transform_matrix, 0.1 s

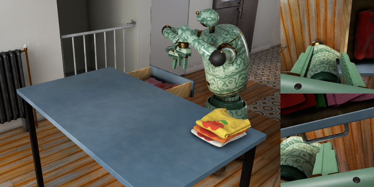R 404 -127 797, 13 8 -99, 52 -85 0, 0. L 453 253 936, 1 0 -100, 31 -95 1, 50. Base. Camera 991 2073 1553, -13 -91 -40, -99 14 0
right matrix: 0.842 0.525 0.125 0.404 0.519 -0.851 0.076 -0.127 0.147 0.001 -0.989 0.797; gripper: 0.000
left matrix: 0.949 0.315 0.013 0.453 0.315 -0.949 -0.005 0.253 0.010 0.009 -1.000 0.936; gripper: 0.050
base: 0.000 0.000 0.000

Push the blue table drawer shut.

right matrix: 0.839 0.525 0.142 0.408 0.519 -0.851 0.079 -0.124 0.162 0.007 -0.987 0.766
left matrix: 0.956 0.293 0.006 0.442 0.293 -0.956 -0.003 0.264 0.005 0.005 -1.000 0.942
